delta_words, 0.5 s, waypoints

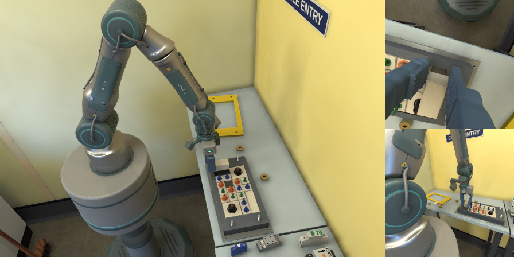R -30 881 776, 0 100 2, -14 -2 99, 29. Base. Camera 973, -7 67 74, 99 11 0

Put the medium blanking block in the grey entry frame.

R right 3 down 29 ccw 1 tipright 1 close 29 B500500500
